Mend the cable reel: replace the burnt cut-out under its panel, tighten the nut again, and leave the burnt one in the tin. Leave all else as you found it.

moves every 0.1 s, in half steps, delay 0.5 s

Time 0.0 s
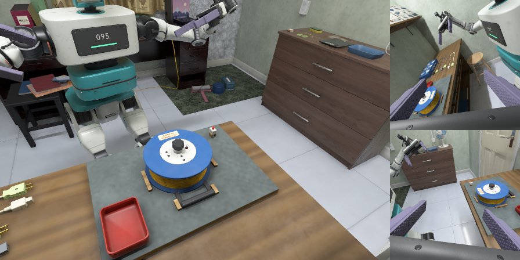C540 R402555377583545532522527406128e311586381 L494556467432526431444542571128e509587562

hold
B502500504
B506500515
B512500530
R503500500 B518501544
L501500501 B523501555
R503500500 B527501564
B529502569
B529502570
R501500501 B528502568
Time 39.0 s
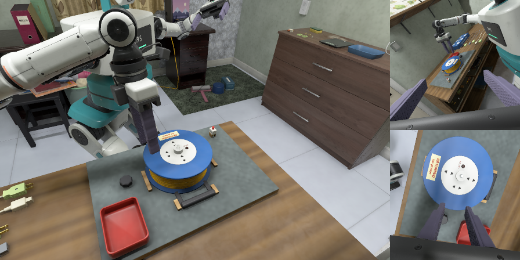C540 R479595344514599491550485415045e400556336 L516556500473526407417542536128e484587591

R534546516511560480500
R517546508505534489500
R504534501
R500520500
hold
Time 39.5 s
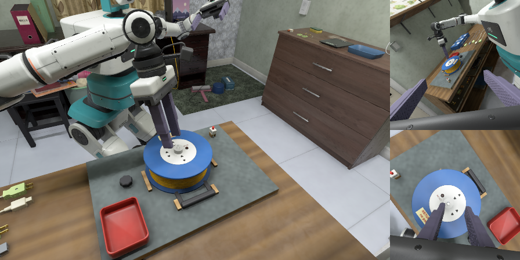C540 R492596350525596484465494407045e407553337 L516556500473526407417542536128e484587591

hold
hold
hold
hold
R500500500500500500460
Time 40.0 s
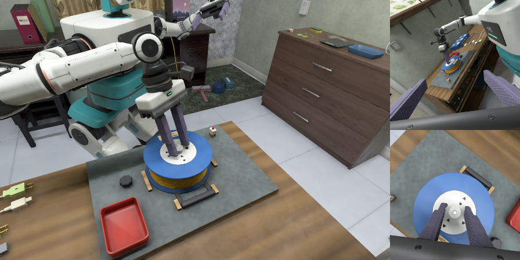C540 R496605352528594482445500416042e409556336 L516556500473526407417542536128e484587591

R500500500500500500460
R500500500500500500460
R500500500500500500462
hold
hold
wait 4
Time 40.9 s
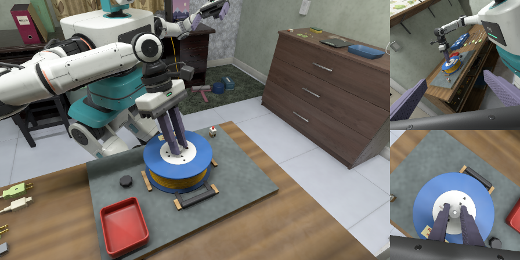C540 R496605352528594482445500416024e409556336 L516556500473526407417542536128e484587591

R500482500
R501462501
R510448504
R527446509
R568468524501500499500e567470517
R603500534e594474526
R618514538e608480537
R618520541
R608538537
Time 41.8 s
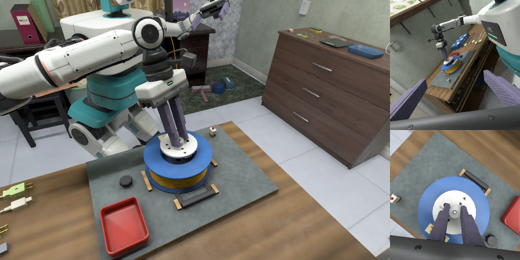C540 R497596353527594482445500416024e411554337 L516556500473526407417542536128e484587591

R591560529
R553584517
R517598505
R501578499
R499548499500500500518
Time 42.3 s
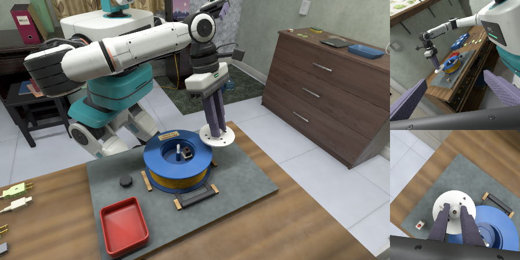C540 R525598363526595483445500416024e436548346 L516556500473526407417542536128e484587591

R500520500500500500500
hold
hold
hold
hold
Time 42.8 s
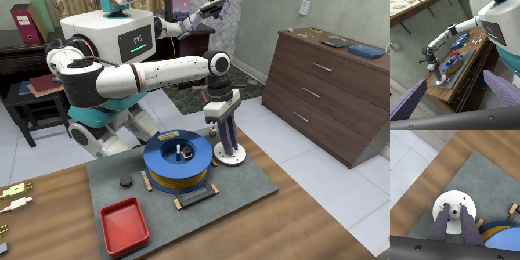C540 R535618366527595482445500416024e447556350 L516556500473526407417542536128e484587591

hold
hold
hold
hold
R500482500
R499460501
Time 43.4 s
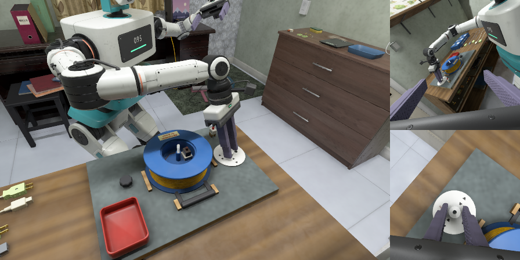C540 R535620366527595482445500416041e447558349 L516556500473526407417542536128e484587591

R497432500499496501500
R490414496499490504497
R463414490497470514500
R432428482496446524500
R409458474499426530500
R397486471501414534492
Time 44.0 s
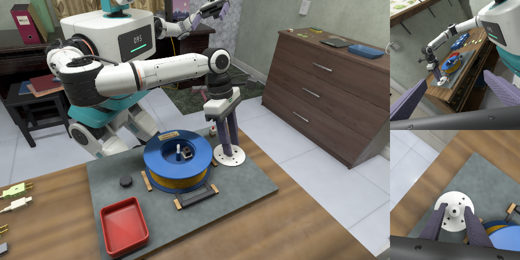C540 R535614366527595482446500416042e447556350 L516556500473526407417542536128e484587591

R396502470505410532500
R402510473508416530500e450506477
R430524480508442521500e466510484
R463532490503470511500
R484524496502488504500
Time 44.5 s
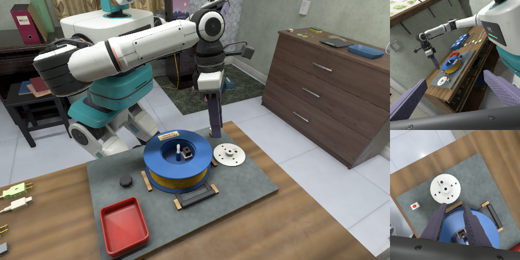C540 R518596361516598491491492401031e439548347 L516556500473526407417542536128e484587591

hold
hold
hold
R501512501500498503500
R501524501
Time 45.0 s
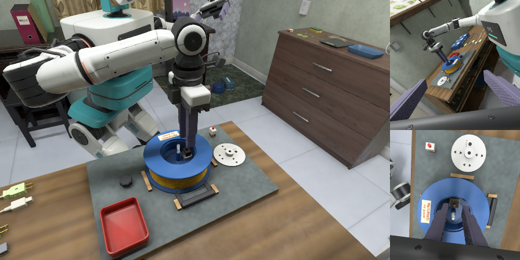C540 R500600356501600500545500411031e429551341 L516556500473526407417542536128e484587591

R500534500
R500538500
R500534500
R500524500
R500512500
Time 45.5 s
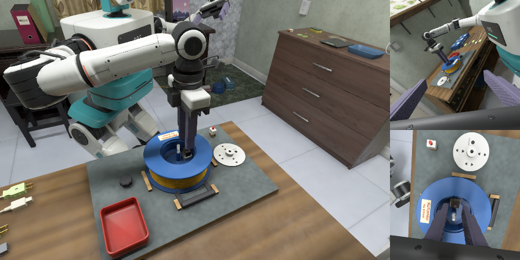C540 R500602356499600500546500411031e428552341 L516556500473526407417542536128e484587591

hold
R500500500
R500500500500500500469
hold
hold
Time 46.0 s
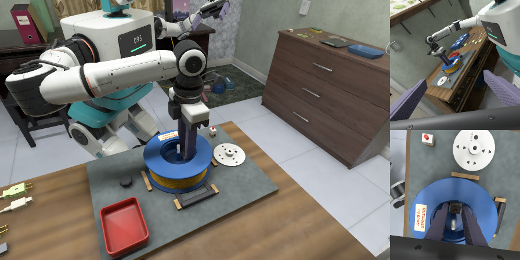C540 R500611356499600500546501411031e428556340 L516556500473526407417542536128e484587591

hold
hold
hold
R500488500
R500474500
R500446500
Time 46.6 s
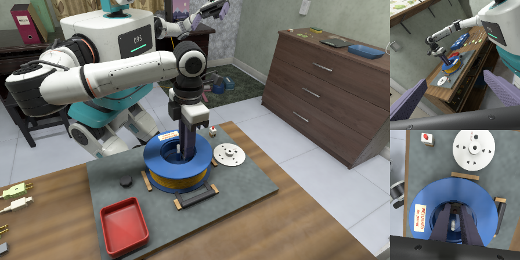C540 R500611356499600500546500411021e428556340 L516556500473526407417542536128e484587591

R497426497499502499500
R481438474494514497500
R466454446490530493500
R449478421487542488500
R438502405484552485500
R434512398485556483500
R433510400485556481500
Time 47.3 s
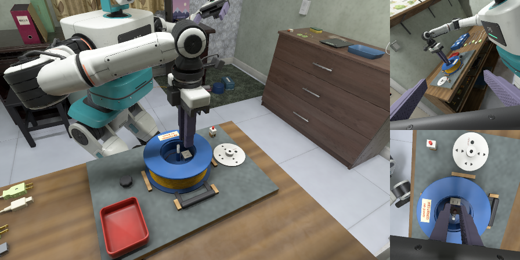C540 R499599355500600499545499411021e428552341 L516556500473526407417542536128e484587591

R433508400485556478500
R434512401488554478500
R443528409490548479500
R452542423491540480500
R469544454494524486500
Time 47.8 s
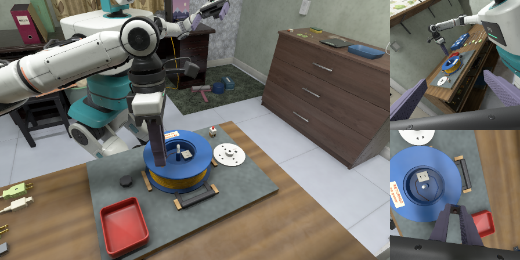C540 R484596331510598484499484401021e409555337 L516556500473526407417542536128e484587591

R488536483497508494500
R497520497
R500506500500500500500
hold
hold
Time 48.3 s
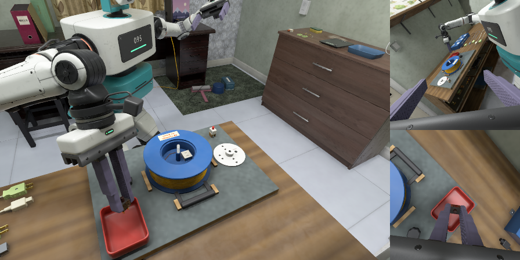C540 R468604306519593468453480414021e386563337 L516556500473526407417542536128e484587591

R500522500
R500544500
R500548500
R500540500500500500515
R500524500
hold
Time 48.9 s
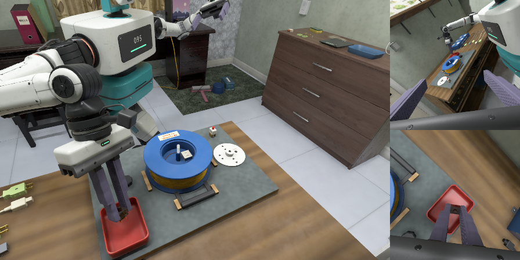C540 R468607306520592467451480415021e382565338 L516556500473526407417542536128e484587591

R500500500
hold
hold
R500496500
R500480500
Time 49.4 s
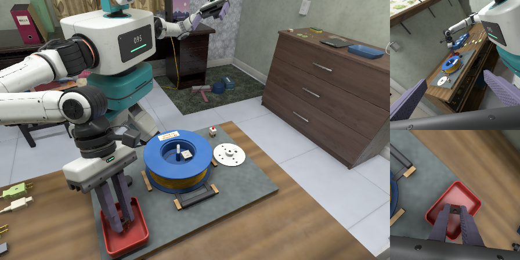C540 R467618305519592467451480415033e381566338 L516556500473526407417542536128e484587591

R501458501
R507430510501498501500
R515412522502494504500e532476495
R532422550503484508500e551466490
R551444577503476514500e568464490
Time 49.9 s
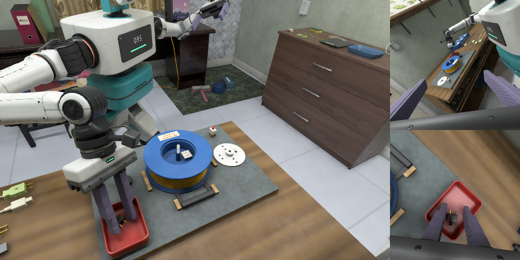C540 R467618305519592467451480415036e381566338 L516556500473526407417542536128e484587591

R563474596506470517500e582466492
R570492606507466518500e588466498
R572500610509464517500
R573502611507464515500
R573502611509464514500
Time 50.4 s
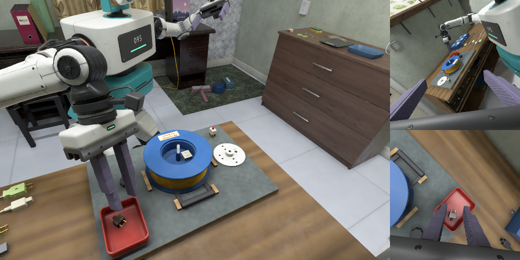C540 R471599311519593470457480412036e388562337 L516556500473526407417542536128e484587591

R573502611512464514500
R572502613510464512500e597478535
R570502612512464511500e596482542
R572500610513464510500e594486549
R572506607512464508500
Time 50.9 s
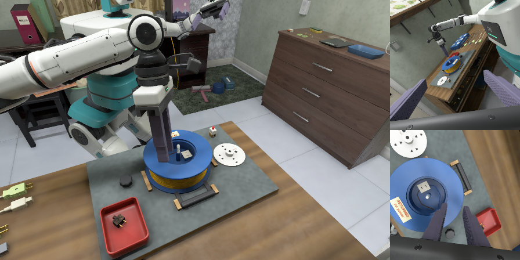C540 R490596341511597480491481402036e413553337 L516556500473526407417542536128e484587591

R564530598510468507500
R553556581510474504500
R531560546507484501500
R512548517503494500500
R501526501
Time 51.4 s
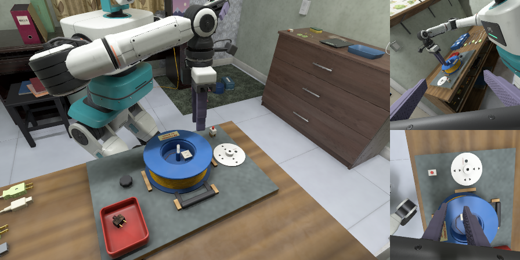C540 R510596372503600493527492404036e441547348 L516556500473526407417542536128e484587591

hold
hold
R500500500
R500504500
R500518500
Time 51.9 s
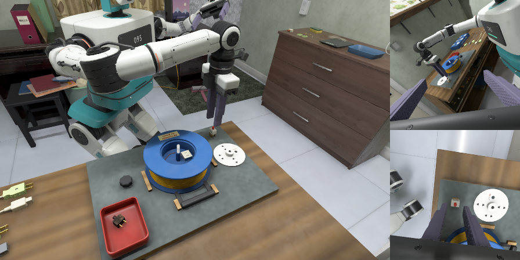C540 R521608390499600500546501411036e455552357 L516556500473526407417542536128e484587591

R500534500501498499500
R500538500
R501532499
R501518499
hold
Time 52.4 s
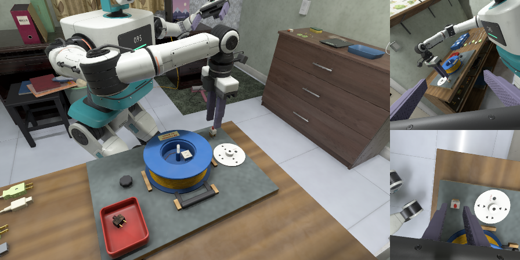C540 R521610390499600500546500411036e455553357 L516556500473526407417542536128e484587591

hold
R499500501500500500464
hold
R500500500
hold
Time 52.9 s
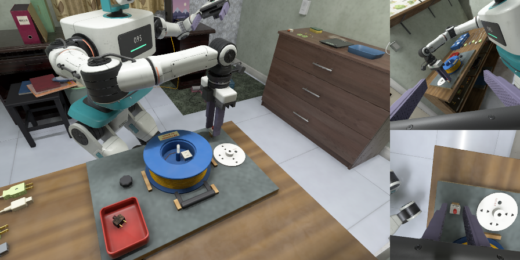C540 R522618390500600501547501412036e455557356 L516556500473526407417542536128e484587591

hold
hold
hold
hold
R500482500
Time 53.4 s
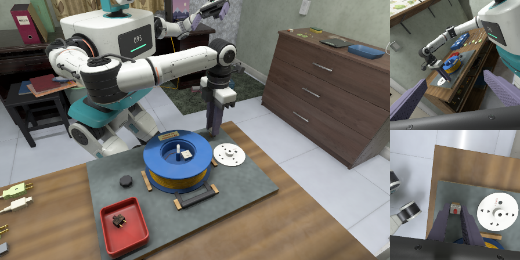C540 R521618390500600501547501412021e454557356 L516556500473526407417542536128e484587591

R500462500
R500440500
R498424496
R487420482
R475426462
R457452434
R443480409499500501500e427480455
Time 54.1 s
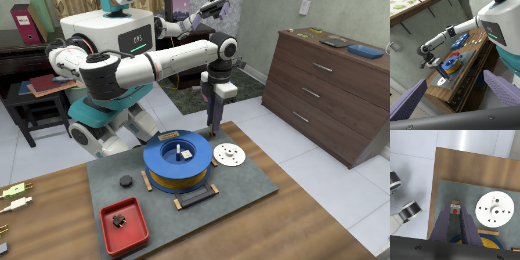C540 R521612390500600501547501412021e454555356 L516556500473526407417542536128e484587591

R435496400e417484454
R436502402
R446528418
R460550437
R479552467
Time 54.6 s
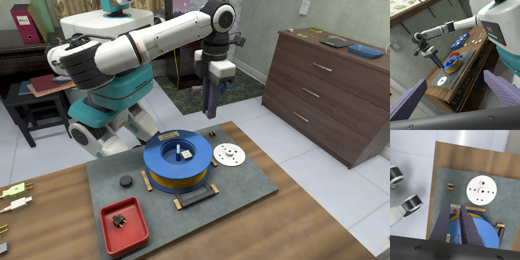C540 R514595378500600500547500412021e449548353 L516556500473526407417542536128e484587591

R493542490
R499524499
hold
hold
R501506501
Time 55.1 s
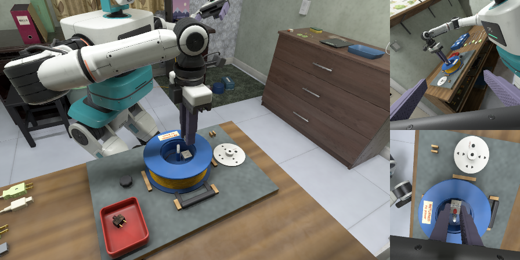C540 R500602356500600500547500411021e429550342 L516556500473526407417542536128e484587591

R501514501
R500518500
R500516500
R500514500
R500514500
hold
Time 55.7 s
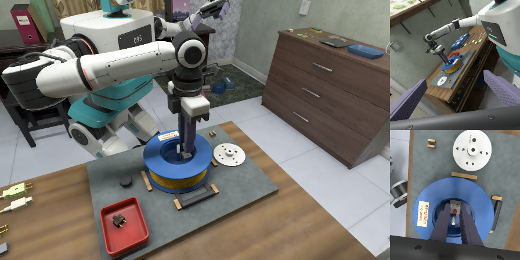C540 R500606356500600500547500412021e428553341 L516556500473526407417542536128e484587591

hold
R499514499
R496514499
hold
hold
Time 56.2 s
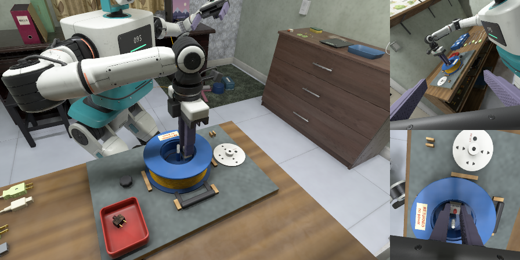C540 R500609356500600500547500412021e427554340 L516556500473526407417542536128e484587591

R499510499501500501500
hold
hold
R500514500
R500520500
R500524500
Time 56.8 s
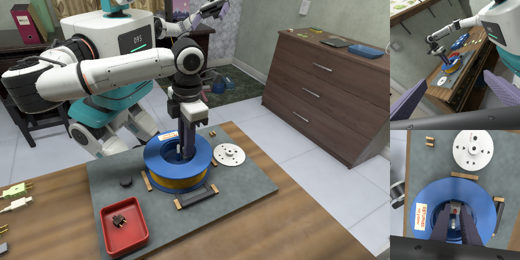C540 R500609356501600500547499412021e427554340 L516556500473526407417542536128e484587591

R500526500
R500526500
hold
R500512500
R500506500
R500500500
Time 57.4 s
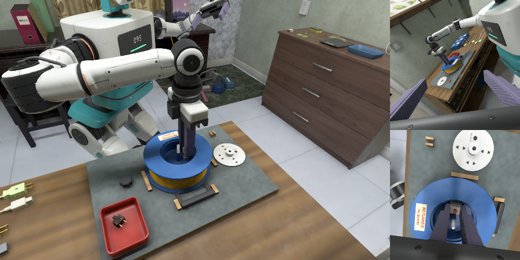C540 R500610356501600500547499412021e427555340 L516556500473526407417542536128e484587591

R500496500
hold
hold
hold
R500498500500500500510
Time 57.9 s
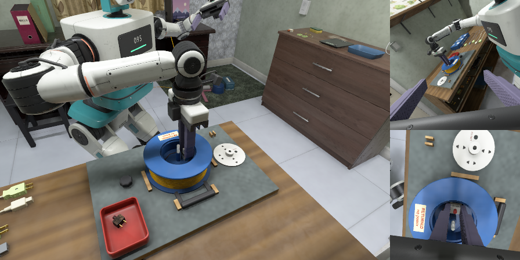C540 R500611356500600500547500412021e427555340 L516556500473526407417542536128e484587591

R500500500
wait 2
R500498500
R500480500
R501460501500502500500
R511438503497510497500
R526428508496522493505e519464515
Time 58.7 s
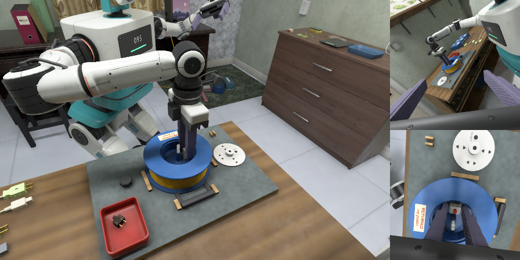C540 R500611356500600500547500412031e427555340 L516556500473526407417542536128e484587591

R560454518494552486500e532464522
R591488526492580476510e547480526
R605508529494590469500e552490527
R605516529496590466503
R594542526501580467500
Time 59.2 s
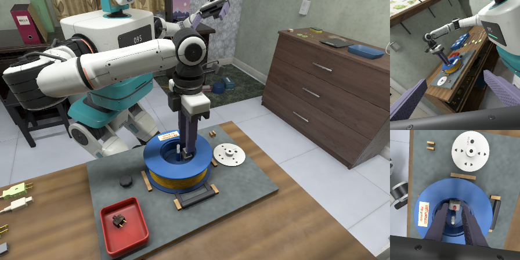C540 R501602356501600500544499410031e429552341 L516556500473526407417542536128e484587591

R577568521504564470500
R544568512504536482500
R516552504501512493500
R503528500500502497500
hold
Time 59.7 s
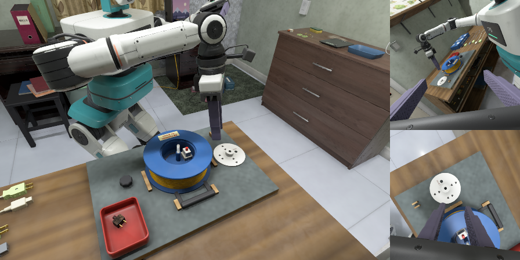C540 R524598363519597487474493404044e441546349 L516556500473526407417542536128e484587591

hold
R500502500
hold
hold
R500516500
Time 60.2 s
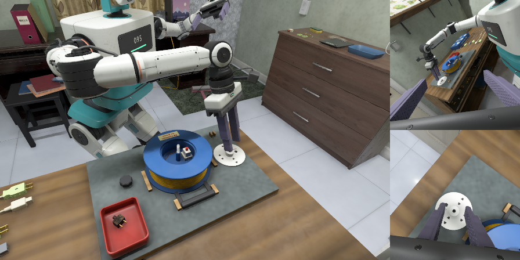C540 R535612366527595482445500417044e447552351 L516556500473526407417542536128e484587591

R500532503
R500536500
R500530500
R500518500
hold
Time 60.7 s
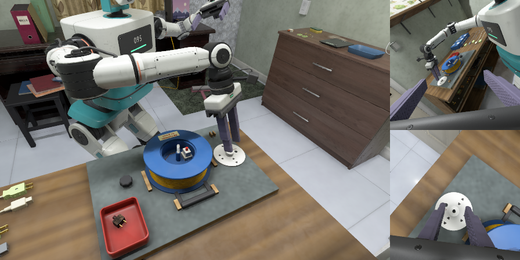C540 R535612366527595482445500416044e446552350 L516556500473526407417542536128e484587591

hold
R500500500500500500460
R500500500500500500460
R500500500500500500460
hold
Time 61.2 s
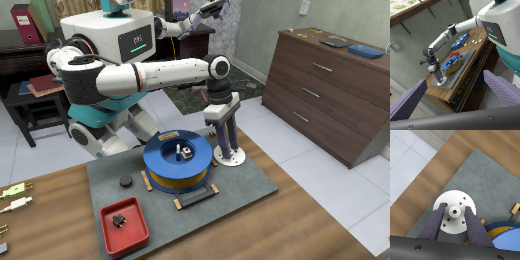C540 R535620366527595482445500416044e447555350 L516556500473526407417542536128e484587591

R500500500500500500473
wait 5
R500482500
R500462500
R499440501
R497426500
R491418497
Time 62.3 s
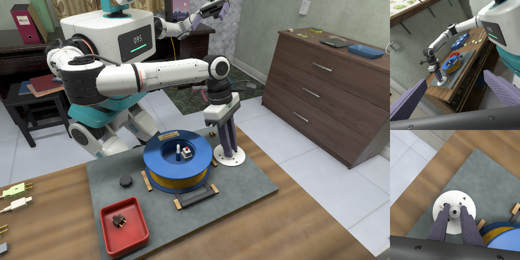C540 R535620366527595482445500416024e447555350 L516556500473526407417542536128e484587591

R479422493
R449442481
R416464469
R396486464e403500454
R390498461e394508457
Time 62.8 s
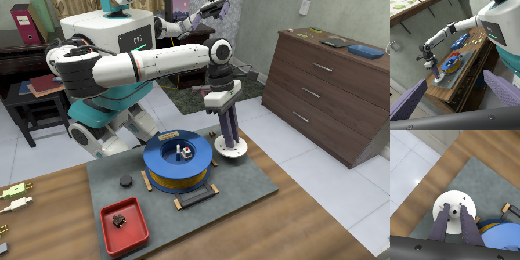C540 R535608366528594482445500416024e446551351 L516556500473526407417542536128e484587591

R392504463
R400506465
R432512476
R464518488
R486516495
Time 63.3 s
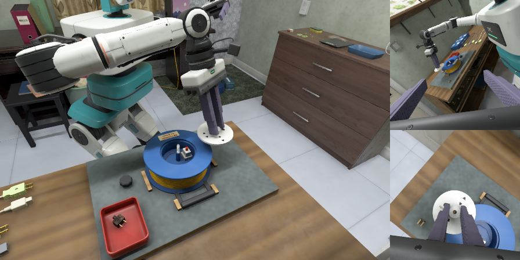C540 R518594360528594482445500416024e431546344 L516556500473526407417542536128e484587591

R496506499
R500500500500498500500
hold
hold
R500504500
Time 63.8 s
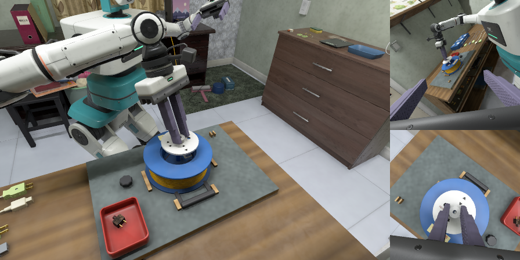C540 R496596352528594482445500416024e410551337 L516556500473526407417542536128e484587591

R500510500
R500512500
R500510500
hold
hold
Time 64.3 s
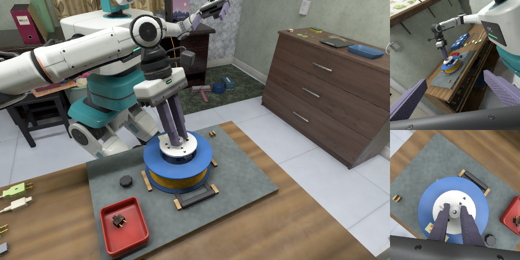C540 R496597352528594482446500416024e409552337 L516556500473526407417542536128e484587591

hold
R500514500
R500528500
R500528500
R500518500
